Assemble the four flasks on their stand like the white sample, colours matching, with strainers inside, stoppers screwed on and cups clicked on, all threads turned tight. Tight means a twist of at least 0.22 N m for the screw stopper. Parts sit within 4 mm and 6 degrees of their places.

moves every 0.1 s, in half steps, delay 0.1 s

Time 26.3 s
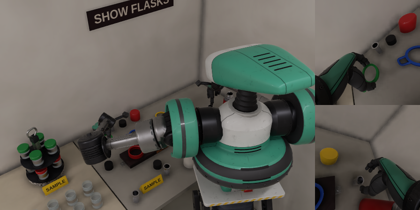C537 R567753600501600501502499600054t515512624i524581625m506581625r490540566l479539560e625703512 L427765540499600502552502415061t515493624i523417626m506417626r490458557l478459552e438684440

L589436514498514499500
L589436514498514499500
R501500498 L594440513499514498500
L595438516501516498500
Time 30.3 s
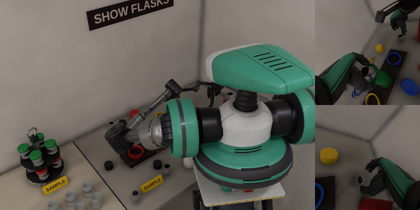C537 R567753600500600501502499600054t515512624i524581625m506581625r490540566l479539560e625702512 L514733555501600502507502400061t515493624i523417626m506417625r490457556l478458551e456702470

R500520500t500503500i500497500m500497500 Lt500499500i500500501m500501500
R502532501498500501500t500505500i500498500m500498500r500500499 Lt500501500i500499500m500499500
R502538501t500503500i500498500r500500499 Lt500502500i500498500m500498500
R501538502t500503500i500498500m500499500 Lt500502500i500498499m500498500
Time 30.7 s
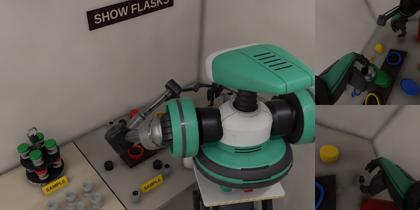C537 R568758600500600500503500600049t515515624i524579625m506579625r490540566l479539560e624703511 L514733555501600502507502400064t515494624i524416626m506416625r490457556l478458551e456703470

R500530500i500497500m500497500r500500501 Lt500503500i500497500m500497500
R500520500t500504500i500495500m500495500 Lt500507500i500491500m500491500r500502504l500502503
R501510498t500504500i500495500m500495500 Lt500509500i500489500m500489500l500501503
R500504500t500504500i500495500m500495500 Lt500506500r500502507l501502506
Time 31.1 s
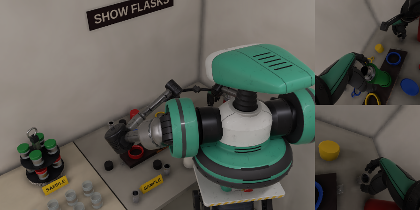C537 R568764600500600500502500600041t515519624i524575625m506575625r490540567l479539560e622705510 L514733555501600502506502400080t515501624i524407626m506407626r490459559l478459553e456703470

Rt500504500i500495500m500495500 Ll500500504
Rt500504500i500495500m500495500 Ll500500503
Rt500504500i500495500m500495500 Lr500500502l500500502
Rt500504500i500495500m500495500 Lr500500502
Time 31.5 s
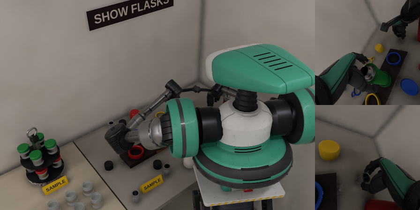C537 R568764600500600500502500600031t515523624i524569625m506569625r490540567l479539560e622705510 L514733555501600502506502400086t515504624i524403625m506403625r490459563l478460557e456703470

Rt500501500i500495500m500495500
Ri500499500m501500500r500500499 Lr500500502l501500501
Rt500506499i500498499m500499499l500500499
Rt501512498i499497499m500498499r500500497l501500497 L500498500l500501501
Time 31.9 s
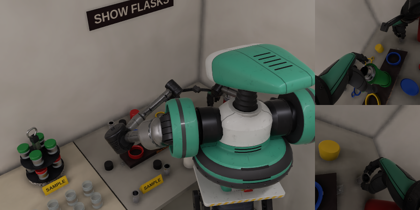C537 R568764600500600500502500600029t515522625i524567626m506567626r490540566l479539560e622705510 L514733555501600502506502400086t515504624i524403625m506403625r490459566l479460559e456703470

Rt501513497i499495498m500495498r500500497 L500484500l500501501
Rr500500497 L500468500
Ri499493499m500493498r500500497l501500497 L498448501500502500500
R501496498i499493499r500500497 L493438504499504502500
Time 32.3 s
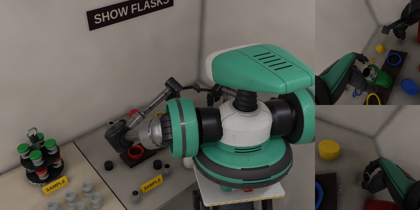C537 R568764600500600500502500600027t515525624i524567625m506567625r490540562l479539556e622705510 L514727555501600502506502400086t515504624i524403625m506403625r490459566l479461560e456701471

R499486498t501511498r500500497 L483446510499510502500
R495474495500498500500r500500497l500500498 L474464518500516500500t500497500i500502500m500502500
R486456490 L460490526498522499500t500491500i500508500m500508500
R476440481500496500500 L450514532498528499500t500496500i500501500m500501500
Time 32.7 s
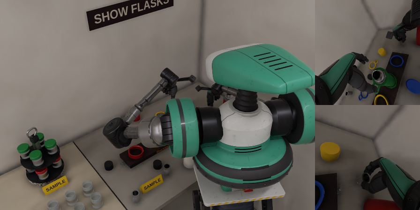C537 R567760600500600500502500600027t515524624i524566626m506566625r491540559l479539554e623705511 L510720558500600502498502400083t515502624i524404626m506404625r490459566l479461560e455698473

R459428468500492500500t501513497m500495498r500501498l500501498e510486509 L444544537500532500500t500494501i500502500m500503500r500500499l500500499
R448422455500490500500 L442568538500532500500t500498500i500502500m500502500r499500500l501500500
R440422448500488500500 L444586537500532500500t500496500i500504500m500505500
R436422445498488499500r499501499l500501499 L447594535500530500500i500504500m500505500
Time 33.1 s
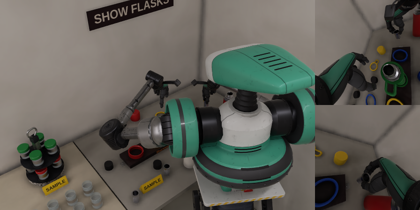C537 R558745592500600501496499600026t515524624i524566626m507566625r491540557l479540552e625703512 L499730566500600501476501403072t515496625i524409626m506409626r490460566l479461559e452697469

R434422445498488499500 L452598532499528502500t500497500i500504500m500505500
R434424445500488500500 L454598531499526502500i500504500
R430428444500486500500r500502499l500501500 L459590528500524500500t500496500i500501500r501500499
R431428442498486499500e465476515 L465578523500520500500t500499500i500501500r501500500
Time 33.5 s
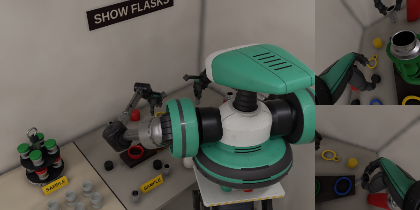C537 R543728580500600501486499599026t515524624i524566626m507566625r490542556l478541551e619700514 L487752573500600499455500411063t515492625i524414626m506414626r490460566l479461560e456701471

R431428442498486499500 L475562516502516501500t500498500i500501500m500502500e518508517
R433428442500488500500 L485546510502510501500t500501500m501500500
R431428442500488500500 L492520506
R433436442498488499500 L498508499m500499500
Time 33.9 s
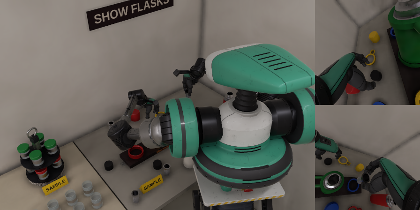C537 R528713568500600500477500597026t515524624i524566626m507566625r490543556l478542551e610694516 L483762576500600500448500414062t515491625i523414626m507415626r491460566l479461560e459702474

R436452445500488500500
R443474451500488500500e464478503
R455496461500490500500e481474507
R468508473500494500500e492476508
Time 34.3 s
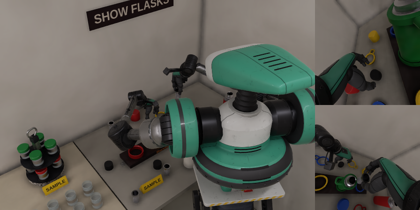C537 R517707558500600500470500595026t515524624i524566626m507566625r490543556l478542551e603690517 L483762576500600500448500414062t515492625i523414626m506415626r491460566l479461560e459703474

R483510485e497488503
hold
hold
hold
R502502501499500502500
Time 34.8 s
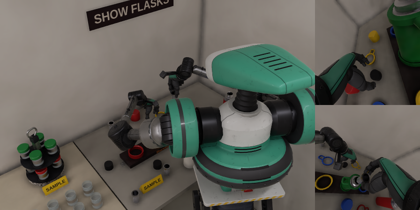C537 R514708556500600500468500595026t515524624i524566626m507566625r490543556l478542551e602687518 L483762576500600500448500414062t515492625i523414626m506415626r491460566l479461560e459703474

R502508501501500504500
R502516501503500505500
R502524501
R502532501
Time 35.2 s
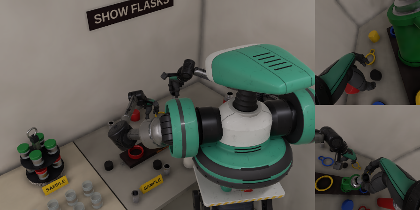C537 R514711556498600501468498595026t515524624i524566626m507566625r490543556l478542551e603689517 L483762576500600500448500414062t515492625i523414626m506415626r491460566l479461560e459703474

R500538500
R500540500
R500538500
R502532501
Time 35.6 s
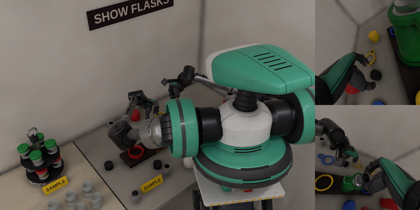C537 R514719556498600502468498595026t515524624i524566626m507566625r490543556l478542551e605693516 L483762576500600500448500414062t515492625i523414626m506415626r491460566l479461560e459703474

R502526501
R500516500
R501510498
hold
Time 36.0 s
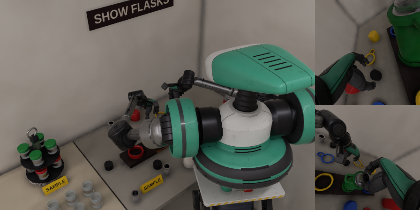C537 R514723556498600502468498595026t515524624i524566626m507566625r490543556l478542551e605695515 L483762576500600500448500414062t515492625i523414626m506415626r491460566l479461560e459703474

hold
hold
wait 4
Rt501507499i500497499m499497499 L500506500
Rt500501500i500499500m500499500 L500514500t500498500i500502500m500502500
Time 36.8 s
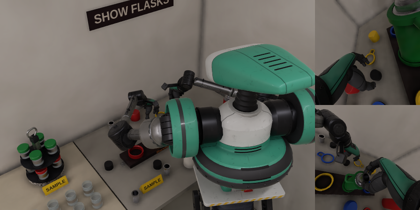C537 R514723556498600502468498595026t515525624i524566626m507566625r490543556l478542551e605695515 L483762576500600500448500414062t515492625i523414626m506415626r491460566l479461560e459703474

Rt500499500i500501500m500501500 L501524498t500497500
Rt500499500i500502500m501502500 L501530498498502501500t500489499i500505500m500505499r499500498l500500498
Rt500498500i500502500m500502500 L501536498t500499500i500501500m500501500r499500500l499500500
Rt500497500i500503500m500503500 L500538500500500500500t500493499i500504499m500505499r500500499l500500499
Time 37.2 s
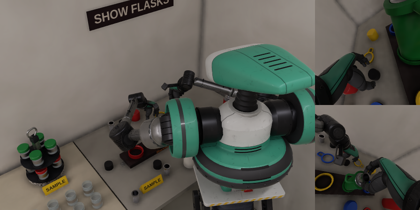C537 R514724556498600502468498595030t515523625i524568626m507568625r490543556l478542551e605695515 L483768576499600499448499415053t515486624i523418626m506418625r490460565l479461559e461704475

Rt500493500i499509500m500508500r500499502l500499501 L502534501t500499500i500502500m500502500r500500501l500500501
Rt500488500i500513500m500513500r500498506l501498505 L500524500t500496500i500505500m500505500
Rt500491500r500499505l500499504 L500514500t500497500i500505500m500504500
Rr500499503l501498504 L500508500t500496500i500505500m500504500
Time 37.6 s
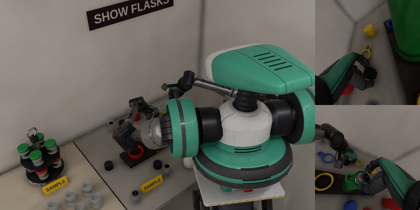C537 R514724556498600502468498595050t515514625i524579626m507579625r490541560l478540554e605695515 L483774576500600499448499415046t515483624i523422625m506422625r490460566l479461559e463706476

Rt500499500r500500502l501498503 Li500505500m500504500
Rr500500502l501499503 Lt500497500i500504500m500504500
Rr500500502 Lt500497500i500505500m500504500
Rr500500502 Lt500501500i500499500m500504500
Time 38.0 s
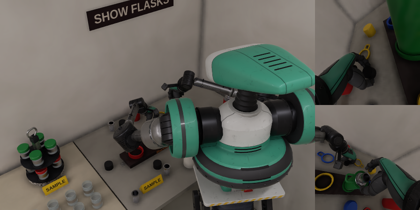C537 R514724556498600502468498595056t515511625i524582626m507582625r490541563l479539558e605695515 L484775576500600499448499415038t515480624i524427625m506427625r490460566l479461560e463706476

R500496500r500500502l500500502 Li500499500m500504500
R500484500499498502500r500500502 Lt500490498i500505499m500503499r500500499l500500499
R502470501 Lt501478495i499511498m500507497r500500497l501500497
R503466503498496506500r500499501 Lt501482497i499508499m500505498
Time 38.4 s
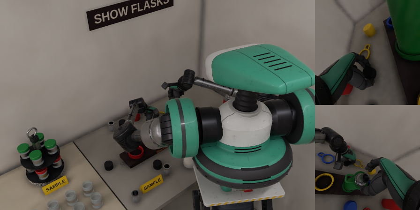C537 R514722556497600501468498595056t515511625i524582626m507582625r490541565l479539560e605695515 L483775576499600499448499415036t515480624i524428625m506429625r490460566l478461559e463706476

R505470505497492510500 Lt502482496i499509498m500507497r500500497l501499497
R506482508494486513500 Lt502481496i499510498m500509498r500500497l501499497
R510494509493482517500t500497500i500503500m500503500 Lt502480495i499512497m500510497
R511504511490478522500t500492500i500509500m500509500e544516498 Lt502479495m500510497r500500497l500500498
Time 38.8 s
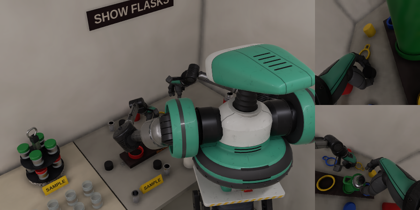C537 R515717557488599497459498591057t515511625i524583626m507583625r490540566l479539560e610695516 L483775576500600500448499415035t515478624i524428625m506429625r490460561l479460555e463706476

R512506516487476525500t500486500i500514500m500514500 Lr500499497l500500498
R512506516483474524500m500511500 Lt502478495m499511497l500500498
R512508516483474524500 Lt502477494i498512498r500499497l500499498
R512510518483474524500
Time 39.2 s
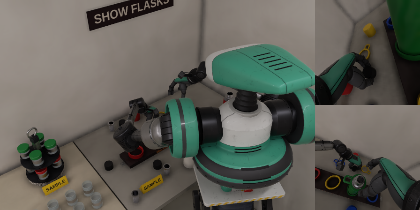C537 R517718560473595483444499583084t515497625i524596626m507596625r490540566l479539560e618699515 L484775576499600499448499415034t515478624i524428625m506429625r490459558l479460552e463706476

R512514518481474524500 Lt502476493i498513497m500511496r500499498l500499499
R510518517479474523500 Ll500499499
R510524517479476523500 L501498498t503475493i499514497r499499499
R510526517478476521500 L501488498t503474493m500512496r499499499
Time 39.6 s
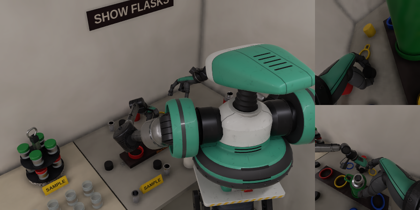C537 R519721563463586464430499571084t515497625i524596626m507596625r490540566l479539560e619701513 L484775576499600500448499415034t515478624i523428625m506429625r490458556l478458551e463706475

R510526517478474519500 L503474497500498500500
R506522514479476515500 L507454496500494500500t502473492i498514496
R505524512482482514500 L510438492500490500500i498515496r500499500
R504528507487486511500 L520420487500484500500t503472491
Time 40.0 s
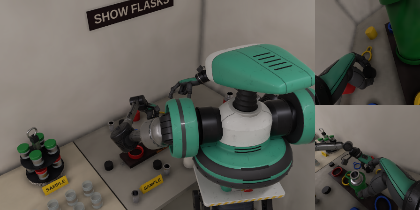C537 R520726565461574446419500559084t515497625i524596626m507596625r490540566l479539560e612700513 L485766575499600500451499413034t515478624i524429625m506430625r490457556l478458551e460704473

R505538505490490508500 L528406481500476500500
R501552502495494503500 L534400476498472499500
R501564502498496501500 L536398475498472499500
R500562500 L536396475500470500500
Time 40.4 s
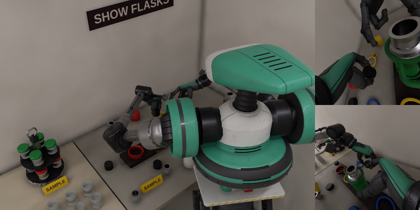C537 R520735566461570440416500554084t515497625i524596626m507596625r490540566l479539560e607699513 L490749571500600499465499406034t515478624i524429625m506429625r490457556l478458551e455701470

R500548500 L538396475500470500500
R500526500 L538398475498470499500e494476515
L540402474498468499500
L540414474498466499500
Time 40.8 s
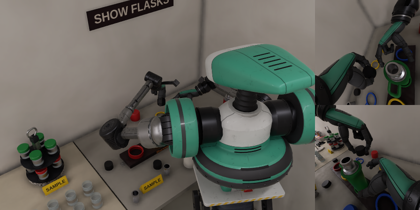C537 R520743566461569439416500553084t515497625i524596626m507596625r490540566l479539560e602699512 L499725565500600500489500401034t515478624i524428625m506429625r490457556l478458551e452695471

L540430474498466499500
R502500501 L543452472498466499500
L543472472500466500500
L540492474500468500500
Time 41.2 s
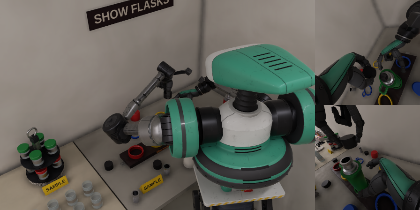C537 R521743566461569439416500554084t515497625i524596626m507596625r490540566l479539560e602699512 L507714560500600499511499401034t515478624i524428625m506429625r490457556l478458551e455695475

L535504477500472500500
L528514481498478499500
L520520487498484499500
L512514493
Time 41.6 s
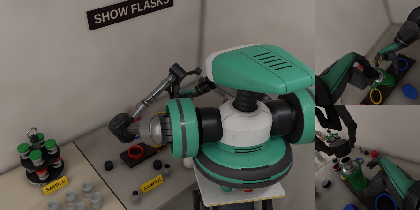C537 R521743566461569439416500554084t515497625i524596626m507596625r490540566l479539560e603699512 L514716555501600500531499405034t515478624i524428625m506429625r490457556l478458551e460698480

hold
hold
hold
R495506495 Lt503468489i498517495m500515494
R491512487498502499500e507508498 Li498518495
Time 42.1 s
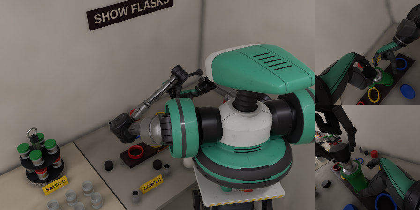C537 R521743566461569439416500554084t515497625i524596626m507596625r490540566l479539560e603699512 L514717555501600499531499405034t515478624i524428625m506429625r490457556l478458551e461698480

R487520480 L498502499t503467489
R486526475501502498500 L498506499501500498500
R481530470 L498512499501500496500
R479532469t500502500i500499500m500498500 L496518499501500496500
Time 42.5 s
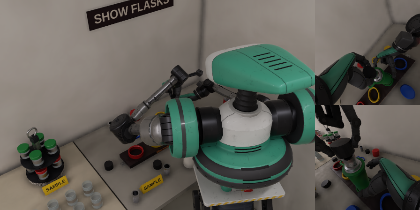C537 R518748562461570440416501555084t515497625i524596626m507596625r490540566l479539560e604702511 L514718555501600499531499405034t515478624i524429625m506430625r490457556l478458551e460699479

R482530474t500504500i500496500m500496500 L497524497
R487524480m500495500e504508495 L499526498
R491514487t500504500i500497500m500495500e506504500 L502524501
R496506493t500504500i500497500m500495500e504502499 L502518501
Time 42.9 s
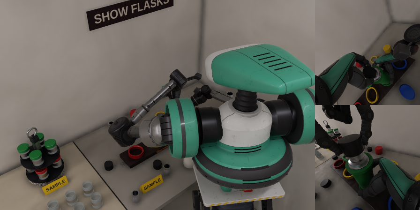C537 R514754557461570440416501555077t515500625i524593626m507592625r490540566l479539560e604705509 L514723555503600500531499405034t515478624i524429625m506430625r490457556l478458551e459700477

R499502498i500496500m500495500 L500512500
Rt500503500m500495500 L500506500
Rt500504500i500496500m500495500
Ri500496500m500495500
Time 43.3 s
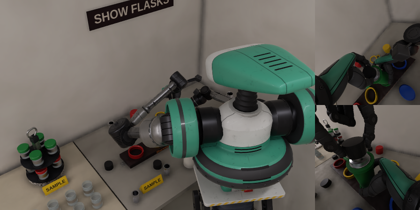C537 R514754556461570440416501555066t515505625i524588626m506585625r490540566l479539560e604706509 L514725555503600500531499405034t515478624i524429625m506430625r490457556l478458551e459701476

Rt500504500i500496500m500495500
Rt500503500i500496500m500495500
Rt500504500i500496500m500499500
Rt500504500i500496500
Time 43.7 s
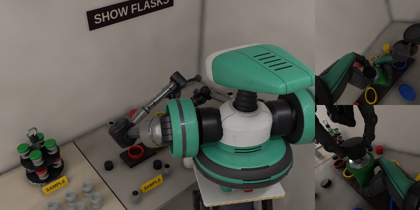C537 R514754556461570440416500555059t515509625i524584626m506582626r490540566l479539560e604706509 L514725555503600500531499405034t515478624i524429625m506430625r490457556l478458551e459701476

Rt500504500i500495500
Rt500499500i500495500
R499500502t500500499i500500499 Lt504467488m499515495
Rt501513499i499495499m500493498r500500499l500500499
Rt502527496i499488498m499487497r500500497l501500497
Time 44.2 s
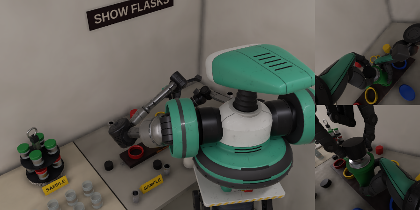C537 R514754556461570440416501555056t515510624i524580625m507582626r490540566l479539560e604705509 L514725555503600500531499405034t515478624i524429625m506430625r490457556l478458551e459701476

Rt502536493i498483498m499483496
Rr500500497l501501497 L500506500500524500500t504470490i498517495m500513495
Rt502536491i498482497m500481495r500500497l501500497 L500506500498566499500t504472492i498516496m500512496
Rr500500497 L498506499498598499500t503474492i498515496e451466460
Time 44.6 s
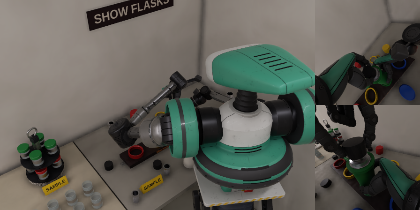C537 R514754556461570440416500554052t515512625i524579625m506580625r490540563l479539557e604705509 L514725555503600500526500403034t516478624i524429625m506430625r490457556l478458551e458701475

Rr500500497l500500498 L498506499498612499500t502475493m500511497
L501506498498614499500i498514496m500510497
Rr500501497l500500498 L502506499499614498500t501476493
L502506501501612498500i498514497
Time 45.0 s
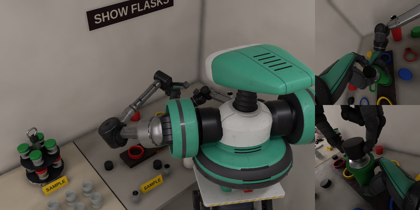C537 R514754556461570440416501555052t515512625i524578625m506580625r491540559l479539554e604705509 L514725555501600497446498416034t517478624i524428625m506430625r490457556l478458551e451694471

Rm499482496l500501498 L500506500501614498500t501477494
L501506498498614499500
Rr499501499 L501506498498614499500
L502506499498614499500
